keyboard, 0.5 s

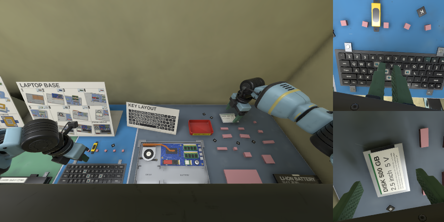R 392 533 417, 0 100 -1, 6 0 -100, 89. L -352 494 148, -1 100 0, 98 1 -18, 12. Base. Head 0 50. Camera 587, 0 77 64, 100 0 0

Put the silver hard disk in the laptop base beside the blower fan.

R> d1 f11 x10
